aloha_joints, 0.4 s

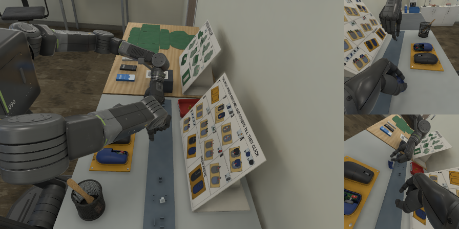R joints 112 23 -121 87 132 -34 -38, 512 -5 903, 0 1 -100, 21 98 1, 11, tips 15 28 124, 15 65 125, 6 44 75, -10 40 66, -21 39 60. L joints 70 48 -72 78 121 -77 -34, 459 193 855, -51 -20 -84, -41 91 3, 2, tips 14 -34 125, 16 -59 125, 7 -43 74, -10 -40 66, -21 -39 59. Torso joints 251. Base. Camera 525 -576 1493, 6 76 -65, 100 -2 7
[1.229, 0.839, -1.254, 1.354, 2.107, -1.337, -0.589, 0.02, 0.014, -0.034, 0.125, 0.016, -0.059, 0.125, 0.007, -0.043, 0.074, -0.010, -0.040, 0.066, -0.021, -0.039, 0.059, 1.946, 0.405, -2.113, 1.523, 2.303, -0.601, -0.659, 0.11, 0.015, 0.028, 0.124, 0.015, 0.065, 0.125, 0.006, 0.044, 0.075, -0.010, 0.040, 0.066, -0.021, 0.039, 0.060, 0.251, 0.000, 0.000, 0.000]

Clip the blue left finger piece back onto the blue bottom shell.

[1.189, 0.813, -1.254, 1.299, 2.105, -1.333, -0.636, 0.02, 0.015, -0.034, 0.125, 0.016, -0.059, 0.125, 0.007, -0.043, 0.074, -0.010, -0.040, 0.066, -0.021, -0.039, 0.059, 1.946, 0.405, -2.113, 1.524, 2.302, -0.600, -0.658, 0.12, 0.014, 0.028, 0.124, 0.015, 0.065, 0.126, 0.006, 0.044, 0.075, -0.010, 0.040, 0.066, -0.021, 0.039, 0.059, 0.250, 0.000, 0.000, 0.000]
